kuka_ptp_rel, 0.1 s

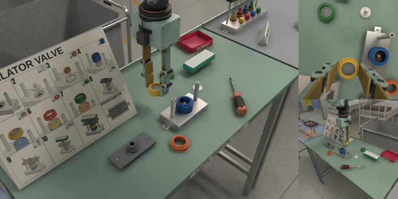R joints -28 60 57 0 65 118, 928 474 100, -3 -1 -100, -100 1 3, 55. Torso joints 156. Camera 379 1066 736, 53 -54 -66, -71 -70 0

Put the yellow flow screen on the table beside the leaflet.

PTP_REL {A1 0.05, A2 1.68, A3 -1.98, A4 0.00, A5 0.30, A6 -0.05}
GRIP(45.2)
